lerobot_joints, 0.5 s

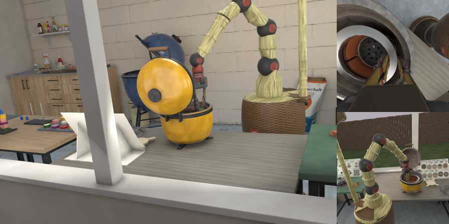R joints 22 0 35 104 0 41 96, 471 -174 186, 1 0 -100, -88 47 -1, 26. Torso joints 193. Base. Camera 1833 1170 671, -62 -74 -25, -75 66 -11
{"j1.pos": 21.8, "j2.pos": 0.1, "j3.pos": 34.6, "j4.pos": 103.9, "j5.pos": 0.2, "j6.pos": 40.7, "j7.pos": 96.1, "grip.pos": 20, "t1.pos": 193.0, "forward.pos": 0.0, "left.pos": 0.0, "turn_left.pos": 0.0}

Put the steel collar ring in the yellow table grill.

{"j1.pos": 21.6, "j2.pos": 0.1, "j3.pos": 35.6, "j4.pos": 104.5, "j5.pos": 0.0, "j6.pos": 37.9, "j7.pos": 96.2, "grip.pos": 1, "t1.pos": 193.2, "forward.pos": 0.1, "left.pos": 0.0, "turn_left.pos": 0.0}
